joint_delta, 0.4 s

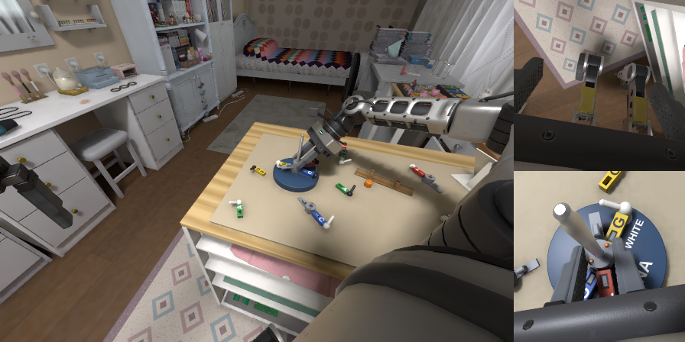R joints 89 88 -104 88 -48 61 -80, 421 -422 73, 30 57 -77, 89 -45 1, 27. L joints 110 42 -90 112 -71 97 -108, 378 142 228, 0 0 -100, 0 -100 0, 110. Torso joints 351. Base. Head -34 41. Camera 109 -48 442, 62 -43 -66, -57 -82 0

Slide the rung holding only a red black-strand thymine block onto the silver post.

R500499500501495500505516 B500500500 E501500
